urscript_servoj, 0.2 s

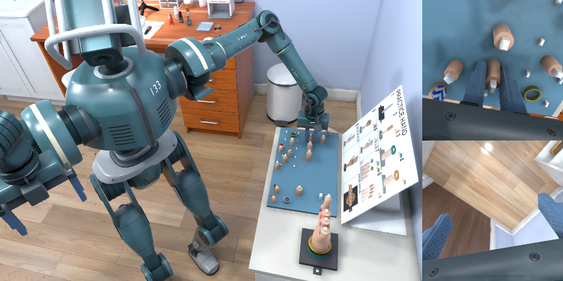R joints -5 125 39 117 -45 98 -136, 306 -282 490, 0 0 -100, 0 100 0, 110. L joints 78 100 -124 90 -87 44 -63, 214 598 35, 0 0 -100, -78 -62 0, 18. Torso joints 405. Base. Camera 837 -217 1036, -61 36 -70, 59 80 -10
servoj([-0.0957, 2.1760, 0.6721, 2.0389, -0.7844, 1.7029, -2.3744]) # right
rq_move(0) # right
servoj([1.3596, 1.7426, -2.1608, 1.5778, -1.5265, 0.7720, -1.0920]) # left
rq_move(214) # left
set_torso([0.405])
set_base([0.000, 0.000, 0.0000])

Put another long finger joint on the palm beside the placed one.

servoj([-0.0949, 2.1748, 0.6718, 2.0394, -0.7847, 1.7034, -2.3743]) # right
servoj([1.3641, 1.7827, -2.1072, 1.6145, -1.5524, 0.8300, -1.0846]) # left
rq_move(231) # left
set_base([0.000, 0.000, -0.0002])
